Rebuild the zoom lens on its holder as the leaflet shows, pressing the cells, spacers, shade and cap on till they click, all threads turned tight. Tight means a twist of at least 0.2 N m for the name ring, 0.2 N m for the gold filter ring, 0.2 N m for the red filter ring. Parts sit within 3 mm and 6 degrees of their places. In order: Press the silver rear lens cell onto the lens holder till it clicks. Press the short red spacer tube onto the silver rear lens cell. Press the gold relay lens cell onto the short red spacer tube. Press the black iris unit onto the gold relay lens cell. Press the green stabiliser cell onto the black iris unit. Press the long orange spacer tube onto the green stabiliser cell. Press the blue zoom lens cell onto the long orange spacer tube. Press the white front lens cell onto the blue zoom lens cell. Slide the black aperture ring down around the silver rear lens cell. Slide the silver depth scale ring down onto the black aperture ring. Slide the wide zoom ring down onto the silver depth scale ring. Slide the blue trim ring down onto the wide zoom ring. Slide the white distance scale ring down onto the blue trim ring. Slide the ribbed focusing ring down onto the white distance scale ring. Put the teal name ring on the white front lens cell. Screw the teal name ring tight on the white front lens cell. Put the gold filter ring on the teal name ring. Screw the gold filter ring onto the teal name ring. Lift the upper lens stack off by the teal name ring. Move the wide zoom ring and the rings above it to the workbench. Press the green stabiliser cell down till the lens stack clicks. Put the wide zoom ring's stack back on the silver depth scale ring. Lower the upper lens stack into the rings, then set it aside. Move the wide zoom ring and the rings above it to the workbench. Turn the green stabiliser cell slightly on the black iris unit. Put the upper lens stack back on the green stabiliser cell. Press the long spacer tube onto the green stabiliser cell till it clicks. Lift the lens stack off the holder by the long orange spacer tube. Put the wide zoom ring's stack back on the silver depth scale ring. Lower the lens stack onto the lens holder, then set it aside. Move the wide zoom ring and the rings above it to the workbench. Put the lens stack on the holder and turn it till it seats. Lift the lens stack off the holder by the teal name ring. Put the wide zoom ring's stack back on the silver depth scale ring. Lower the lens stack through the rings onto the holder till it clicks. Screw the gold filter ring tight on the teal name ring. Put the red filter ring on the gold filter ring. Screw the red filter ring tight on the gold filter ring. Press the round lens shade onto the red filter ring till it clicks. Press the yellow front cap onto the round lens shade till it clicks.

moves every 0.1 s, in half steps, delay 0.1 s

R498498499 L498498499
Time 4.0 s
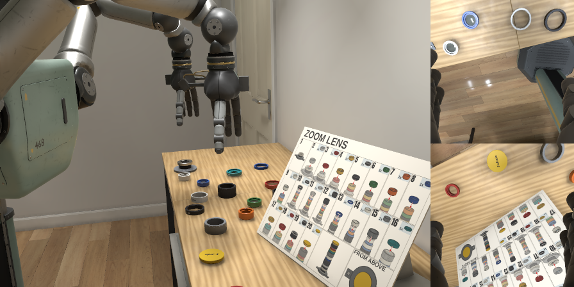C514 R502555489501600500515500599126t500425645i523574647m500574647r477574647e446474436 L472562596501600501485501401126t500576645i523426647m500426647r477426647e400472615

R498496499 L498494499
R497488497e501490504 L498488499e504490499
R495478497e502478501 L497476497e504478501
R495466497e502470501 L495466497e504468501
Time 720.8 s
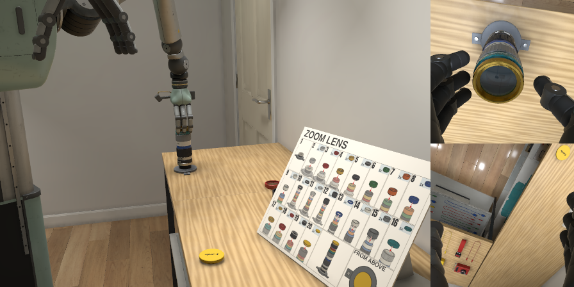C514 R446503438500600500577500564126t500425645i523574647m500574647r477574647e369423435 L464585664500600500477500597069t500544645i523458647m500457647r477458647e454448622

L496498501500458500500
L496498499500418500500
L496498499500404500500
L494498499500404500500
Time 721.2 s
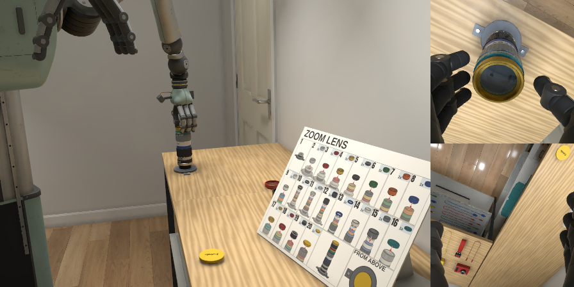C514 R446503438500600500577500564126t500425645i523574647m500574647r477574647e369423435 L463585664500600500442501581069t500544645i523458647m500457647r477458647e450447624

L495498497500402500500
L497500497500404502500
L497500497500404502500
L497498497500410500500
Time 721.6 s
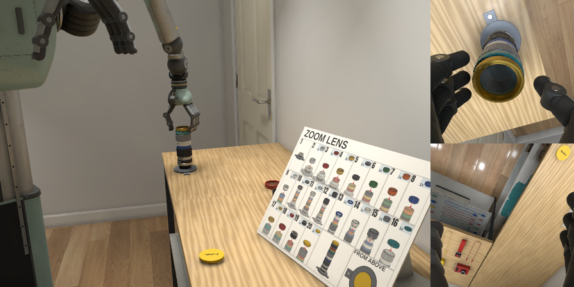C514 R446502438501600500577500564126t500425645i523574647m500574647r477574647e369423435 L463585664500600500402500520069t500544645i523458647m500457647r477458647e441447628

L496498499500444500500
L496498501500482500500
hold
hold
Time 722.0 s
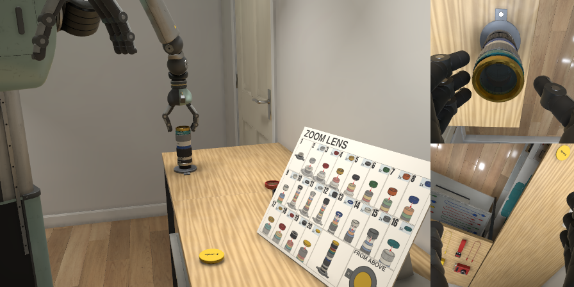C514 R446502438501600500577500564126t500425645i523574647m500574647r477574647e369423435 L463585664500600500401500486069t500544645i523458647m500457647r477458647e436447630

hold
hold
L498496499t500497500i500503500m500503500r500503500
L500494498t500496500i500502500m500502500r500501500
Lt500499500i500501500m500501500
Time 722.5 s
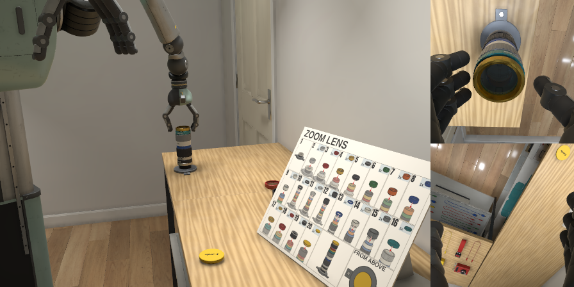C514 R446503438500600500577500564126t500425645i523574647m500574647r477574647e369423435 L463585664500600500401500486068t500544645i523458647m500458647r477458647e436447630

Lt500496500i500504500m500503500r500503500
Lt500498500i500501500m500501500r500501500
Lt500492500i500504500m500504500r500504500
Lt500498500i500502500m500502500r500502500
Lt500497500
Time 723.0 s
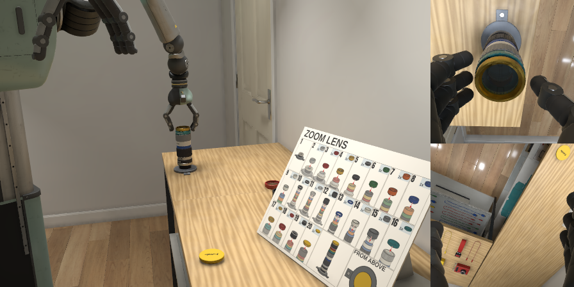C514 R446503438501600500577500564126t500425645i523574647m500574647r477574647e369423435 L463585664500600500401500486061t500539645i523462647m500461647r477461647e436447630

Lt500492499i500505499m500505499r500505499
Lt500498500i500502500m500502500r500502500
Lt500496500i500504500m500505500r500505500
Lt500496500i500506500m500500501r500506500
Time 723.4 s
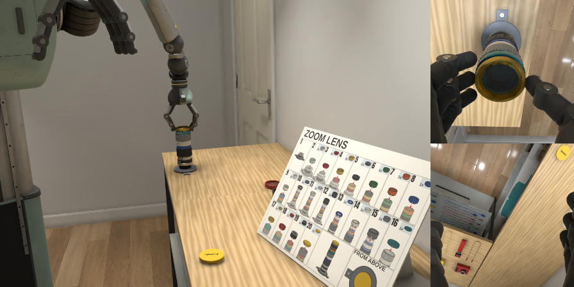C514 R446503438501600500577500564126t500425645i523574647m500574647r477574647e369423435 L463585664500600500401500486052t500534644i523465646m500464647r477464647e436447630

Li500505500r500510500
Lt500501500i500505500r500505500
Li500505500m500501499r500505500
Lr500503500
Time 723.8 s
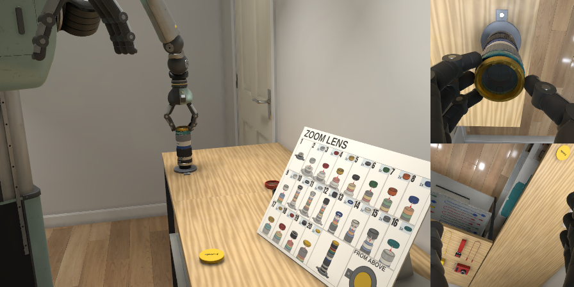C514 R446503438501600500577500564126t500425645i523574647m500574647r477574647e369423435 L463585664500600500401500486052t500533645i523471646m500463647r477472647e436447630

Lt500494499i500501500m500504499r500503499
Lt500487498i500503499m500506499r500505499
Lt500483496i500505498m500508499r500507498
Li500506498m500508499r500507498
Li500507499m500510499r500509498
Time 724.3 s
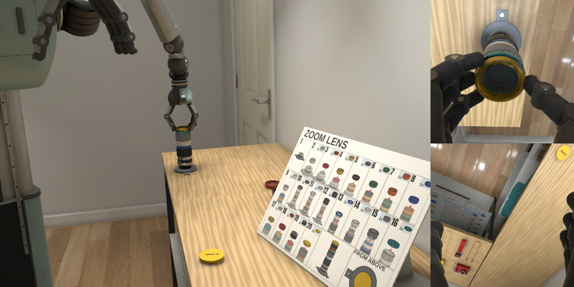C514 R446503438501600500577500564126t500425645i523574647m500574647r477574647e369423435 L463585664500600500401500486048t500530644i523473646m500465646r477474646e436447630

hold
Li500507499
L498500499t500485496r500508498
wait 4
L498500500500530500500
L497500503500560498500
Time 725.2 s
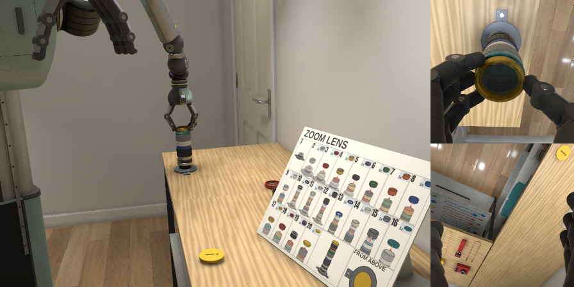C514 R446503438501600500577500564126t500425645i523574647m500574647r477574647e369423436 L463585664500600500401500489048t500530644i523474646m500465647r477474646e436447630

L497502503500572498500
L499502502500574500500
L499500502500574500500
L499500502500568498500
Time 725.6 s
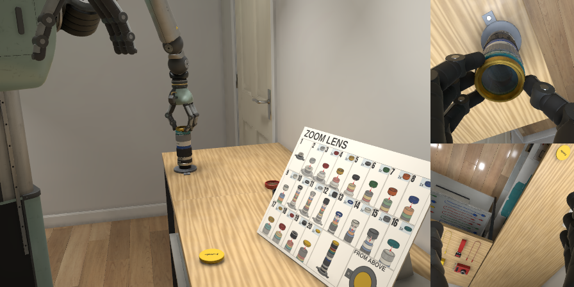C514 R446503438501600500577500564126t500425645i523574647m500574647r477574647e369423436 L463585664500600500409500542048t500530644i523474646m500465647r477474646e442447627

L496502501500542498500
L496502501500514500500
hold
hold
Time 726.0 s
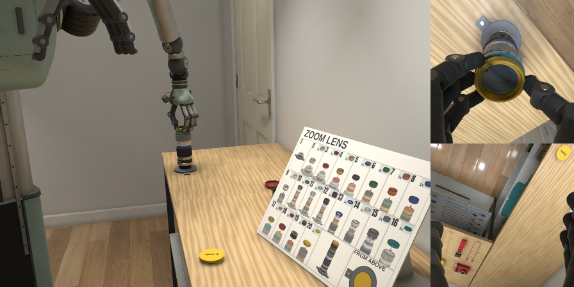C514 R446503438501600500577500564126t500425645i523574647m500574647r477574647e369423436 L463585664500600500423500563048t500530644i523474646m500465647r477474646e445447626

hold
L498500500500532498500e520504491
L500500500500562498500
L500500500500572500500
L499500502500572500500
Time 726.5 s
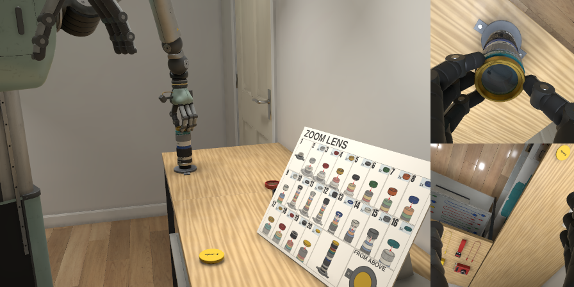C514 R446502438501600500577500564126t500425645i523574647m500574647r477574647e369423436 L464585664500600500439500580048t500530644i523474646m500465647r477474646e449447624

L499500502500574498500
L498500500500568498500
L498500500500544500500
hold
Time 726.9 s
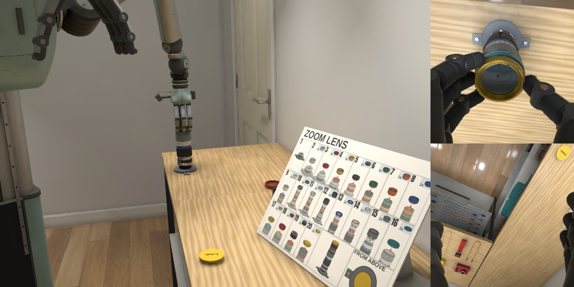C514 R446503438501600500577500564126t500425645i523574647m500574647r477574647e369423436 L464585664500600500488500599048t500530644i523474646m500465647r477474646e455448621

hold
L498500500500530498500
L498500500500562498500
L500502500500572500500
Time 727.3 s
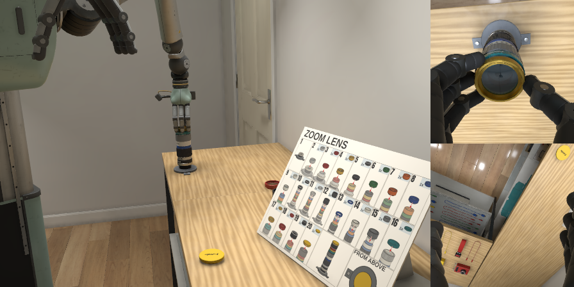C514 R446503438501600500577500564126t500425645i523574647m500574647r477574647e369423436 L464585664500600500498500600048t500530644i523474646m500465647r477474646e457449620

L500502500500572500500
L500500500500572498500
L498502499498568499500
L498502500500542500500
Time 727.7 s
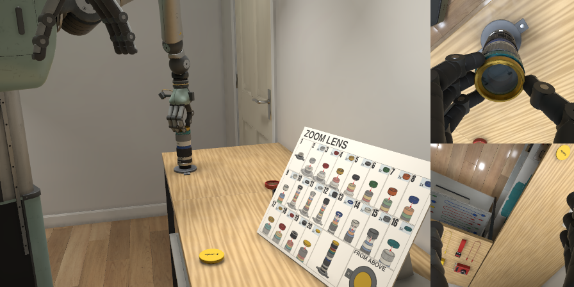C514 R446503438501600500577500564126t500425645i523574647m500574647r477574647e369423436 L464585664500600500555500583048t500530644i523474646m500465647r477474646e462451617

L498500500500514500500
hold
hold
L498502499500530500500
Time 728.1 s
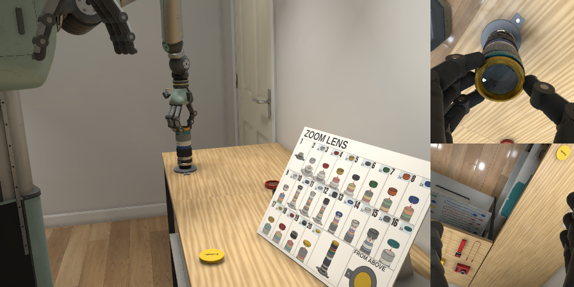C514 R446503438501600500577500564126t500425645i523574647m500574647r477574647e369423436 L464585664500600500570500571048t500530644i523474646m500465647r477474646e463452616

L500502498500562500500
L500502498500572500500
L498502499500572500500
L497502497498574500500
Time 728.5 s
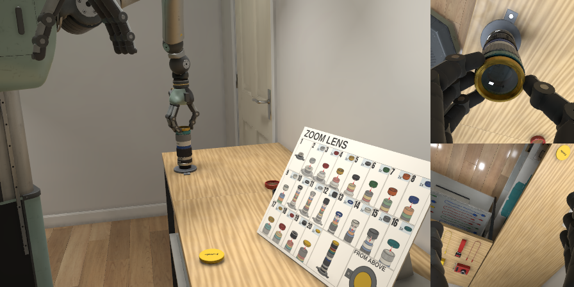C514 R446503438501600500577500564126t500425645i523574647m500574647r477574647e369423436 L465585664500600500591500542048t500530644i523474646m500465647r477474646e466454614

L498502499498568499500
L498502499500542498500
L498502499500516500500
hold
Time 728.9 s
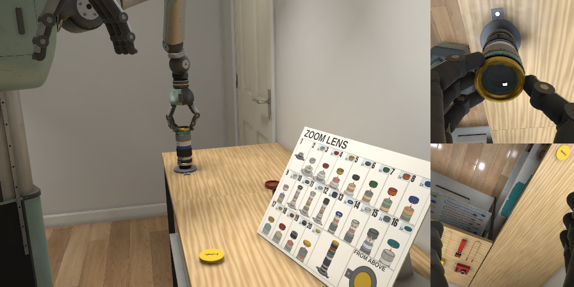C514 R446503438501600500577500564126t500425645i523574647m500574647r477574647e369423436 L465585663501600500600499497048t500530644i523474646m500465647r477474646e469456613

hold
L498502499500530500500
L498502499500560500500
L498502499500572500500
